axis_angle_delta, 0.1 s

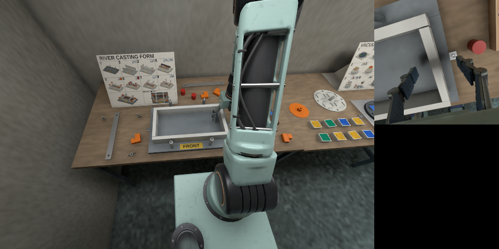R 414 -109 907, 0 1 -100, -1 -100 -1, 91. Base. Head -5 58. Camera -11 129 1552, 53 -5 -85, -9 -100 0

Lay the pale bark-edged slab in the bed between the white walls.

position: 0.0 0.0 0.3
